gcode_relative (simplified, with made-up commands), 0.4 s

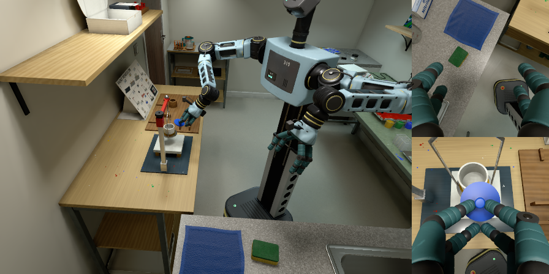R 518 -197 187, 51 -30 -81, -51 -86 0, 10, tips 19 -13 131, 19 13 131, -19 8 129, -19 -8 129. L 403 390 374, 42 -3 -91, -9 -100 0, 99, tips 19 58 131, 19 -57 131, -19 -58 131, -19 58 131. Base. Camera 909 777 886, -38 -70 -60, -89 45 4

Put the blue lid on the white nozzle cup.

T1 G91 G1 X1.5 Y4.2 Z1.2 A-0.3 B0.0 C0.2 S0.0
T2 G91 G1 X-0.3 Y-0.2 Z0.2 A0.0 B0.0 C0.0 S99.8
